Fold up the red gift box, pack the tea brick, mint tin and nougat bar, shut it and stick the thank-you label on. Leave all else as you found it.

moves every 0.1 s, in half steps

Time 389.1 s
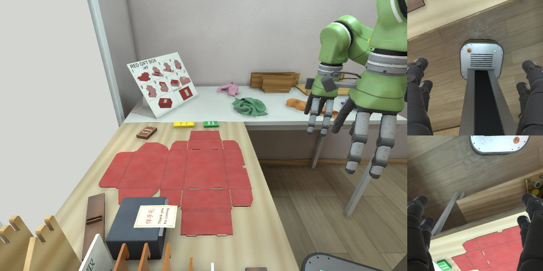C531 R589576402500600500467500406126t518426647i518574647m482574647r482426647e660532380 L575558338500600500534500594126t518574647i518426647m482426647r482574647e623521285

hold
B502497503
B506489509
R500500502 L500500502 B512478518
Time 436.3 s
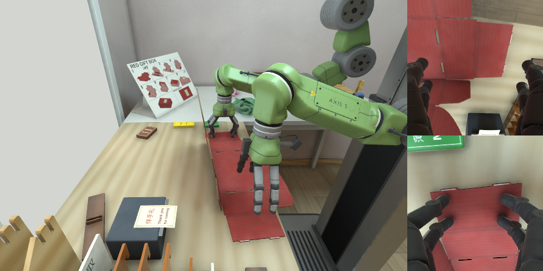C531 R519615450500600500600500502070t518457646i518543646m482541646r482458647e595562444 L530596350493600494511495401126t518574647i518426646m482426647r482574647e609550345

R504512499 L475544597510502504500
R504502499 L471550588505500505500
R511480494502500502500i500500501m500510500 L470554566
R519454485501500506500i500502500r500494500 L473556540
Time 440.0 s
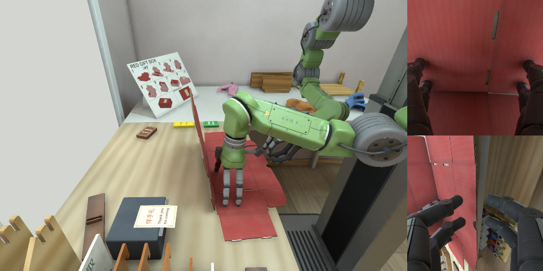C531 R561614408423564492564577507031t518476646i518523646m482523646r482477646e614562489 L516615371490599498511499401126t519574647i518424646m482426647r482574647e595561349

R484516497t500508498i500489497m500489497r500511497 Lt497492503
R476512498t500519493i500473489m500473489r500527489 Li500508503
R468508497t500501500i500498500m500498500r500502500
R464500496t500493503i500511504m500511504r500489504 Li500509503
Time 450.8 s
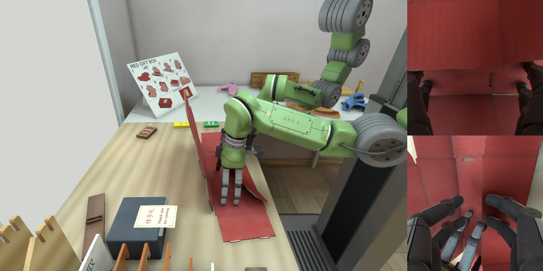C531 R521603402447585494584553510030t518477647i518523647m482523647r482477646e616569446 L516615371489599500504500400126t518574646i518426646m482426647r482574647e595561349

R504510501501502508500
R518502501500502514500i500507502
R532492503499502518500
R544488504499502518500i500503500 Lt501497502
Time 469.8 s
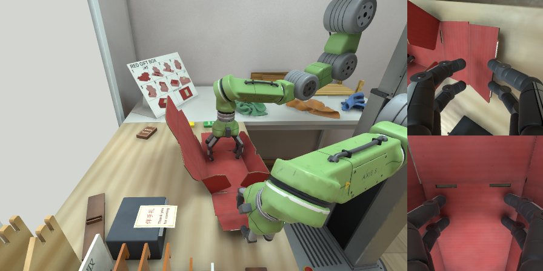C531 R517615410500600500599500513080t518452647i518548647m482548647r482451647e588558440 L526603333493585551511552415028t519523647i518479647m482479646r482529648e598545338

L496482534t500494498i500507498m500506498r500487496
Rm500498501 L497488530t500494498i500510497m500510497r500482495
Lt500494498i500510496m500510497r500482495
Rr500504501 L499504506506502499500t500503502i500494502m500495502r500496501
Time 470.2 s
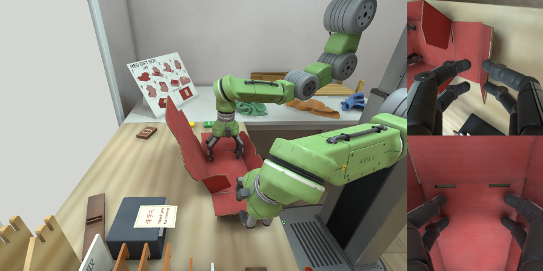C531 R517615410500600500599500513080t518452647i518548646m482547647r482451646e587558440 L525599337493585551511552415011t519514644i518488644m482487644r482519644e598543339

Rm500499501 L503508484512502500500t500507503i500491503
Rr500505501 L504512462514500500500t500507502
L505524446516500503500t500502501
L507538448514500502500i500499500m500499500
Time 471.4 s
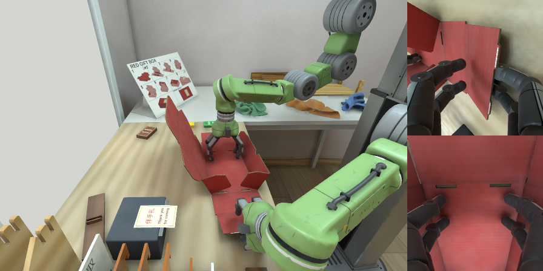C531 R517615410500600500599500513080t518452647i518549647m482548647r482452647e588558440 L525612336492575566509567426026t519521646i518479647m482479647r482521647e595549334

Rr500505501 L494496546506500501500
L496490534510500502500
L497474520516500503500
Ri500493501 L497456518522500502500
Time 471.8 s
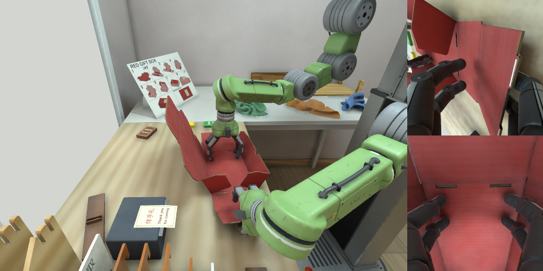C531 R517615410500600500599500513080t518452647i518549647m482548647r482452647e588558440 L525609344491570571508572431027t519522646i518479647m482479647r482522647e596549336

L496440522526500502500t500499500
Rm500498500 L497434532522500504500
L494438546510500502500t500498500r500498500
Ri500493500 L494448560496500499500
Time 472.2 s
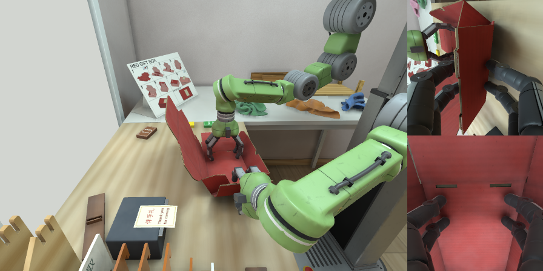C531 R517615410500600500599500513080t518452647i518549647m482548647r482452647e588558440 L524597349490559580507581441027t519522647i518479647m482479647r482522647e596544337

L492458568480500497500r500498499
L493470566472500495500t499498500r500498499
Ri500492501 L492482556472500497500
Rm500498501 L494492537478500498500
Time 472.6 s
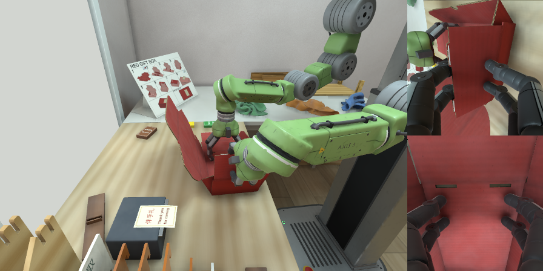C531 R517615410500600500599500513080t518452647i518548646m482548646r482452647e588558440 L522589363491573568509569428026t518521647i518479647m482479647r482521647e600541345

L497498518488500498500t500499500
L499500496498500498500
L503500472506502499500
L505498446514502502500
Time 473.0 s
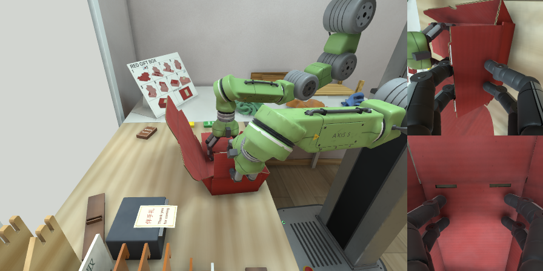C531 R517615410500600500599500513080t518452647i518548646m482548646r482452647e588558440 L522589363492575565510566425025t518520647i518479647m482479647r482520646e600540346

L510496419520500503500t501500499r500501500
L513496399522500502500
L513500391520500501500
L512510393518500503500t500501500
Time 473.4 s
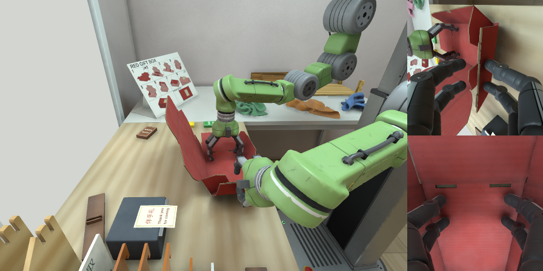C531 R517615410500600500599500513080t518452647i518548646m482548646r482452647e588558440 L525588343491564576508577436025t519520646i518479647m482479647r482521646e596538334

Ri500492501r500506500 L510524404514500502500
L509532424512500502500
L506532452508500501500
L504526476
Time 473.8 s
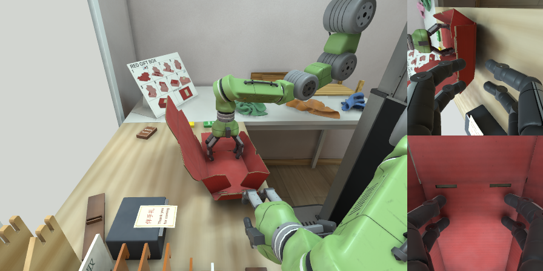C531 R517615410500600500599500513080t518452647i518549646m482548646r482452646e588558440 L527594326490556583506583445026t519521646i518479647m482479647r482521646e591539322

Ri500491501r500506501 L501512492
hold
hold
hold
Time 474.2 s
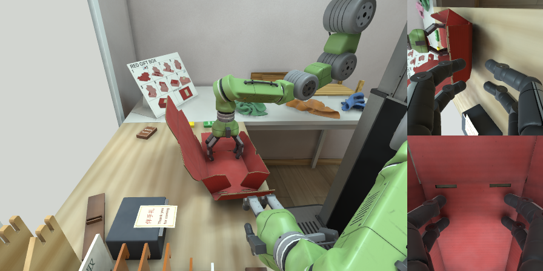C531 R517615410500600500599500513080t518452647i518548647m482548646r482451646e588558440 L527595325490556582506583444026t519521646i518479647m482479647r482521646e590540321

Rm500498501 L500492502492500499500t500506500i500494500m500494500r500505500e506506511
Rr500507501 L499480504482500497500t500511500i500489500m500489500r500511500
R508516503 L499466508468500495500t500515500i500484500m500484500r500516500
R508504503i500491501 L498456510456500495500t500511500
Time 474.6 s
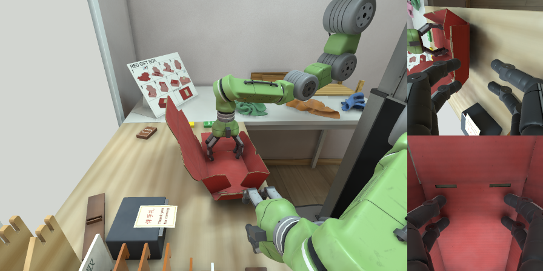C531 R517615410500600500599500513079t518452647i518548647m482548647r482451646e588558440 L527592325491567574508575434046t519532646i518470647m482469647r482531646e593539325

R506478503 L501456518450500495500
R504448503 L503464529448500495500
R502420500i500504500m500501500r500498500 L507476540446500497500
R504412503i500507499m500502499r500495499 L508484546446498497500
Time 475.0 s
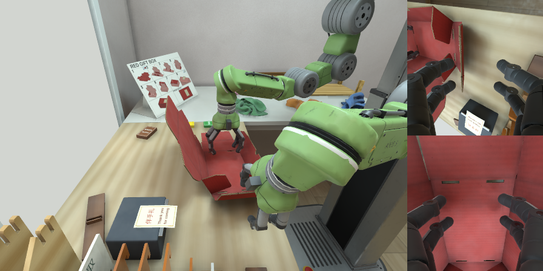C531 R517608410500600500599500512072t518452647i518540648m482546647r482458647e588554440 L527585328493588547511548413059t519537646i518463647m482462647r482538646e599538339

R504422515498500500500i500507499 L508490550448498497500
R503438531494500499500 L505492554450500497500
R503464555490500498500 L501496563458500499500
R505484576488500498500r500499500 L497498577469500501500
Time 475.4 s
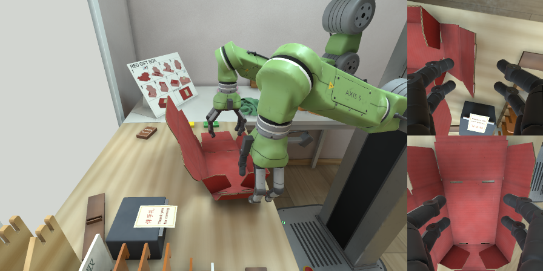C531 R518592416500600496599500512079t518452647i518548647m482548646r482453646e589548443 L528583340494600507512508401059t519538646i518463647m482462647r482538646e604542351

R507498588486500498500 L494504592483500503500
R507502590484500497500 L490506604493500505500
R507504588484500497500 L488510607499500506500
R510510585484500497500 L487516609
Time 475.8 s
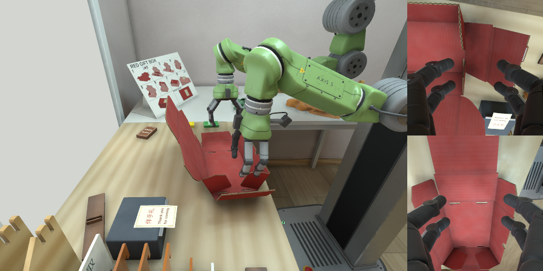C531 R519592435502599484599500512079t518452647i518548647m482548646r482452646e592549452 L525585361491600498512500401059t519538646i518463647m482462647r482538646e605544358

R518526570480500497500 L488526605502500502500
R525544555478500496500 L489534598
R532558540476500498500 L493546576
R536562526474500498500 L497558552
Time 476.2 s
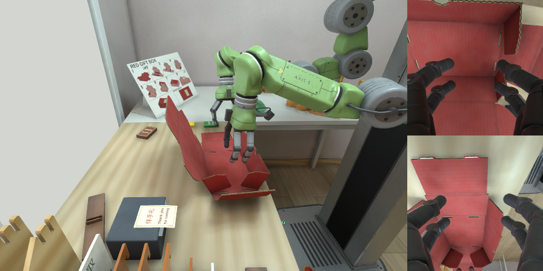C531 R523599447504595470599500512079t518452647i518548647m482548646r482452646e597554458 L523591380490600498512500401059t519538646i518462647m482462647r482538646e602546364

R530550515480500497500 L500570526
R519532509488500498500 L501578506
R508514503 L502574498
L502564498
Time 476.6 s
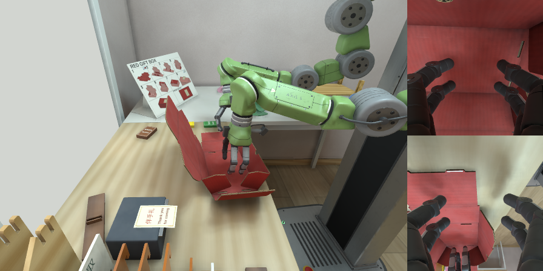C531 R528608450505591458599500513079t518452647i518548647m482548646r482452646e600557460 L522608386490600499512500401059t519538646i518462647m482462647r482538646e602552365

R502498498 L502550498
L502538498
L502526498
L505528497
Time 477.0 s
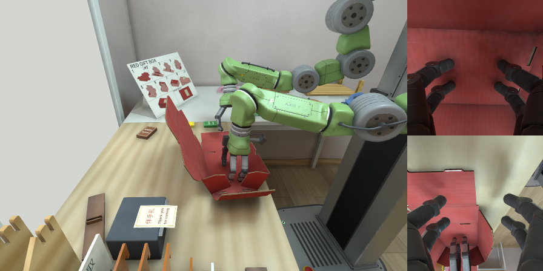C531 R528608450505591458599500512079t518452647i518548647m482548646r482452646e600557459 L522614386489599499512501401059t519538646i518463646m482462647r482538646e602555365

Li500498501
hold
Lt499500501
Li500497502
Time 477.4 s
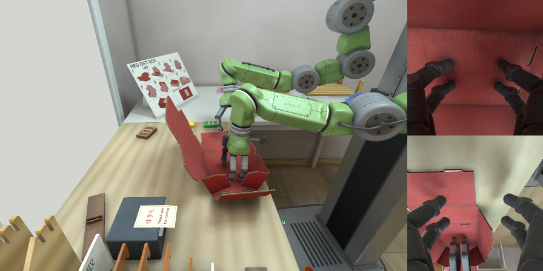C531 R528608450505591458599500512079t518452647i518548647m482548646r482452646e600557459 L522615386490600499512500401059t519538646i518463645m482462647r482538646e602555365

R500500498 Lt499500502
R506504489
R512510476 Li500497503
R514514454 L505528497i500496502
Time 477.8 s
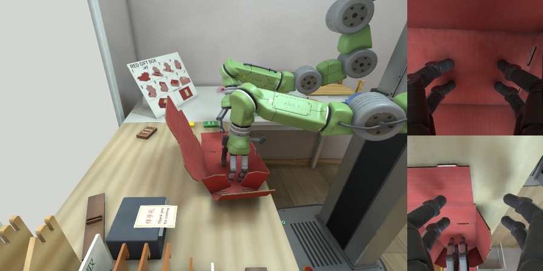C531 R531609447505591458599500512079t518452647i518548647m482548646r482452646e602558459 L522614386490600499513500401059t519538647i518463646m482462647r482538646e602555366

R509514437 Li500496502
R492512440 Li500495502
R470508452
R451506469
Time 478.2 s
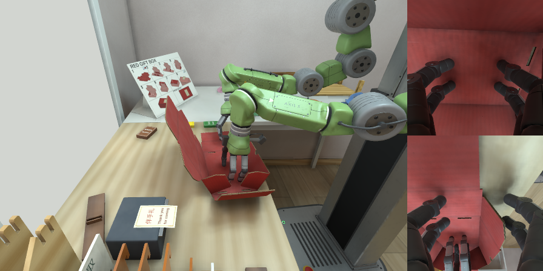C531 R527611435505591459599500513079t518452647i518548647m482548646r482452646e601560456 L522614386490600499513500401059t518538647i518463646m482462647r482538646e602555366

R438502481 Li500495502
R433502487 Lt499501501
R438502485
R452500471m500496501 Li500494502
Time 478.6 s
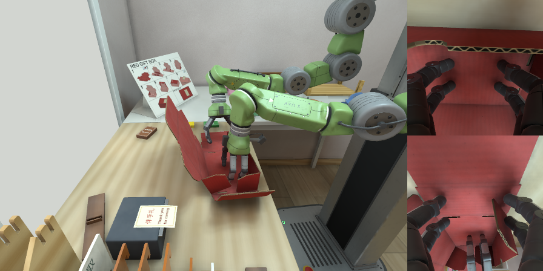C531 R516612432506591458599499513079t518452647i518548647m482552646r482452646e588558456 L522614386490600499513500401059t518538647i518463646m482462647r482538646e602555365

R473500457m500494501
R495500444m500493501
R512500439m500493500 Li500493502
R526500442m500494500
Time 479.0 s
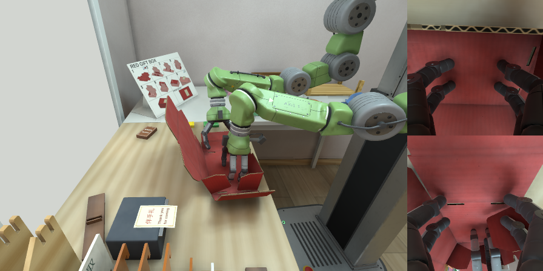C531 R515612420505591459599500513079t518452647i518548647m482546647r482452646e587558452 L522614386490600499513500401059t518538647i518463646m482462647r482538646e602555365

R533502449
R526502466 Li500492502
R512500488m500501500 Lt499502500
R490498523m500502500
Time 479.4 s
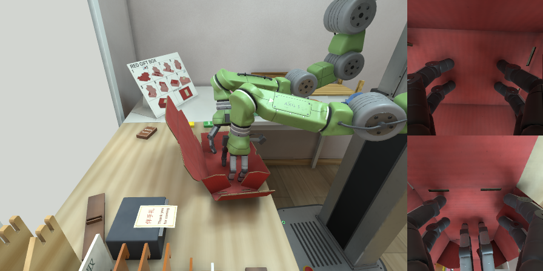C531 R519611415505591458599500513079t518452647i518548647m482544647r482452646e592560451 L522614386490600499513501401059t518537647i518463646m482462647r482538646e602555365

R472496554m500503500
R468496582m500504500 Li500492503
R469494596m500504500
R461494595 Lt499502501i500491502
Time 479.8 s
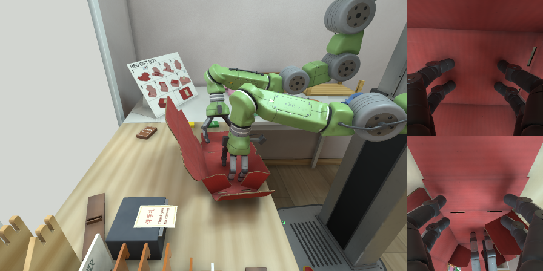C531 R513610433505591458599500512079t518452647i518548647m482547647r482452646e587558455 L522614386490600500512501401059t518538646i518463647m482462647r482538646e602555365

R447494584m500501500 Li500490502
R427496558
R414500530 Li500490502
R422504493
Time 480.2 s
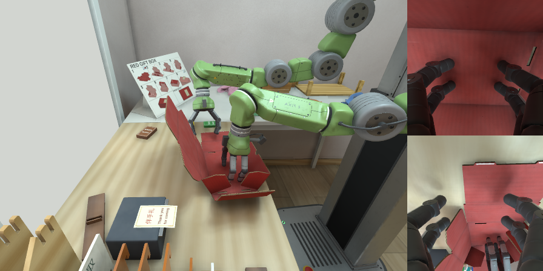C531 R497609443506590458599499513079t518452647i518548647m482548647r482452646e572552461 L522614386490600500512501401059t518538646i518463647m482462647r482538646e602555365

R443506466 Lt500501501i500489502
R482508452
R518510454
R546508471 Li500489502
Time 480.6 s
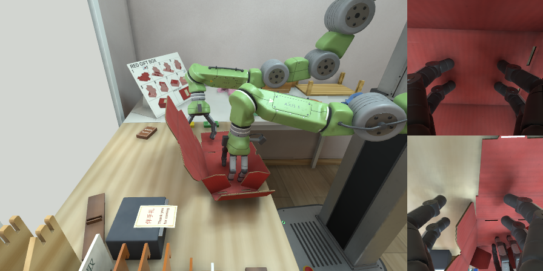C531 R495611436506591458599500513079t518452647i518548647m482548647r482452646e568551458 L522614386491600500512501401059t518538646i518463647m482462647r482538646e602555365

R559504490 Li500489502
R565504499 Li500489502
R565504499 Li500488502
R561504490 Lt500502502
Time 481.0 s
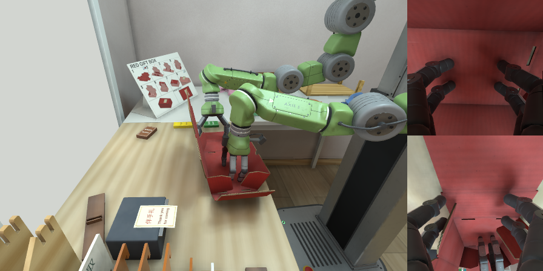C531 R510611434504591458599501512079t518452647i518548647m482548647r482449646e582557457 L522614386490600500512501401059t518538646i518463647m482462647r482538646e602555365

R553504477
R537504460r500504501
R520502445
R503502436r500504501 Li500488501
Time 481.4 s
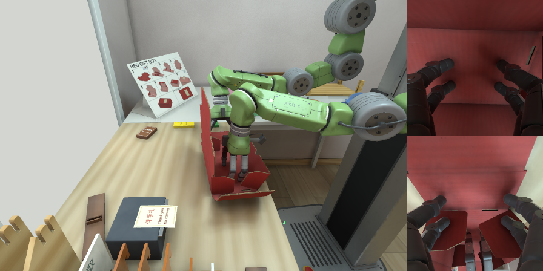C531 R517612425505591459599500512079t518452647i518548647m482548647r482452647e590559454 L522614386490600499512500401059t518537647i518463647m482462647r482538646e602555365

R491502434 Lt500503500
R482502438r500502500 Li500487501
R481502446
R492502466r500499500
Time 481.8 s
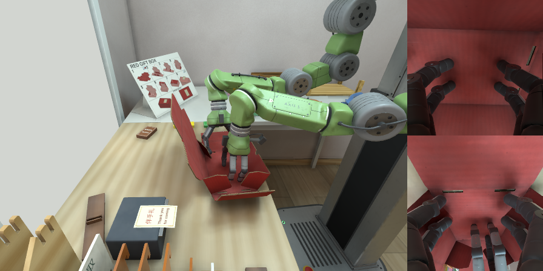C531 R514612414506591458599500513079t518452647i518548647m482548647r482455647e587559450 L522614386490600499512501401059t518538647i518462646m482462647r482538646e602555365

R503500484r500498500
R511500496r500497500
R512500500r500497499 Lt500504501
Rr500497499
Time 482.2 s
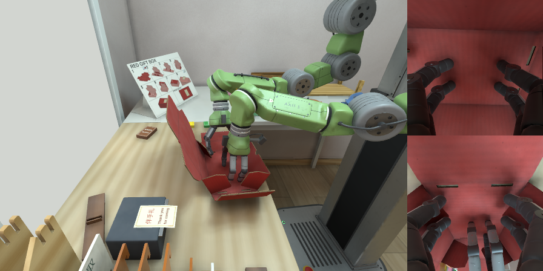C531 R516612412505591458599500512079t518452647i518548647m482547647r482453647e589559450 L522614386490600500512501401059t518537646i518462646m482462647r482538646e602555365

Rm500501500r500497499
hold
Rm500502500 Li500487502
Rr500498500
hold
Lt500505501
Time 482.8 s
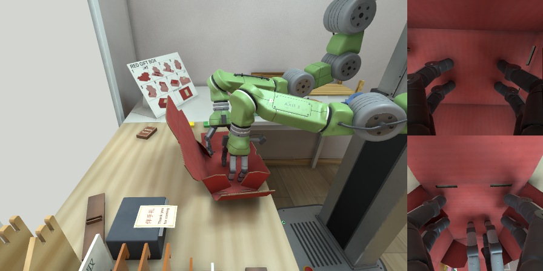C531 R516612412505591458599500512079t518452647i518548647m482548647r482452646e589559450 L522614386490600500512501401059t518538646i518462646m482462647r482538646e602555365

hold
Rm500502499 Li500486502
Rr500498501
hold
Rr500499501
hold
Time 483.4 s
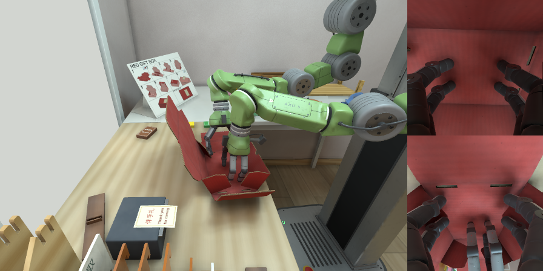C531 R516612412505591458599500512079t518452647i518548647m482548646r482451647e589559450 L522614386490600500512501401059t518538646i518462646m482462647r482538646e602555365

hold
hold
Rm500501501r500500499
Rr500501499 Lt500505501i500485501
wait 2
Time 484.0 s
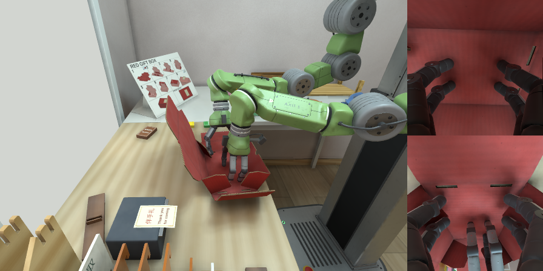C531 R516612412505591458599500512079t518452647i518548647m482549647r482452646e589559450 L522614386490600500512501401059t518538646i518462646m482462647r482538646e602555365

Lt500506501
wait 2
R500502502
R499502506r500499500 Li500484502
R496500522496500499500
R493498543494500499500
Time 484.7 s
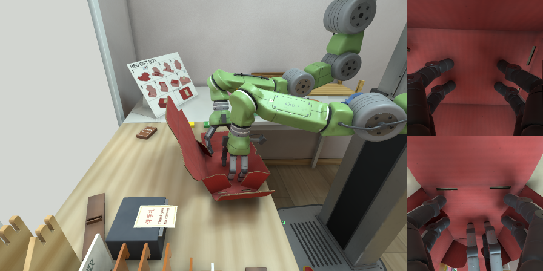C531 R517612413505591458599500513079t518452647i518548647m482548647r482452646e589559451 L522614386490600500512501401059t518538646i518462646m482462647r482538646e602555365

R489496565490500498500
R489496577486500498500m500500499
R489496573478500496500
R493496562470500495500m500499500
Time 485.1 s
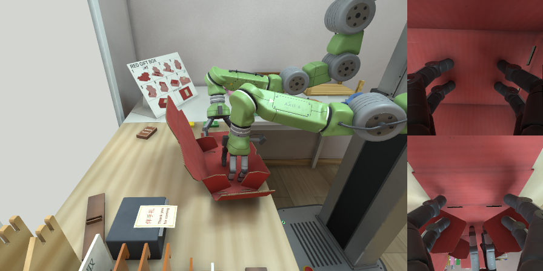C531 R515610429507585447599500513079t518452647i518548647m482548646r482452646e587558457 L522614386490600500512501401059t518538646i518462646m482462647r482538646e602555365

R496496546460500495500 Lt500507501
R496496534456500495500 Li500483501
R498496524464500496500
R498498514476500498500
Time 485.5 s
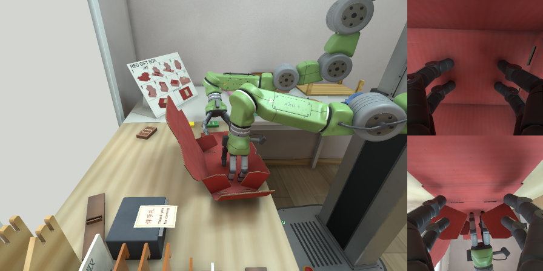C531 R514609437510566425599500513079t518452647i518548647m482548647r482452646e582557465 L522614386490600500512501401060t518538646i518463646m482462647r482538646e602555365

R499500504488500498500
hold
hold
Li500482501
Rt500499500i500501500m500501500 Lt500506502
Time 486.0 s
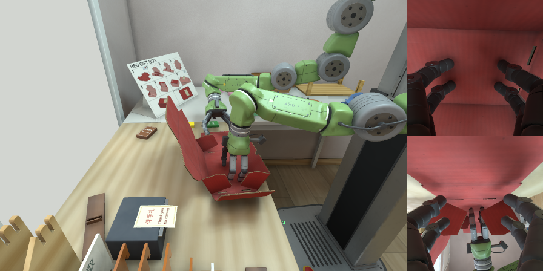C531 R514608437510562422599500513079t518452647i518548647m482548647r482452646e581557466 L522614386490600500512501401060t518538646i518463646m482462647r482538646e602555365

Rt500491500i500509500m500509500r500492500
Rt500473496i500527497m500527497r500473497
Rt500458488i500543488m500543488r500457489 Lt500506501
Rt500459481i500544482m500544482r500456483 Li500485501
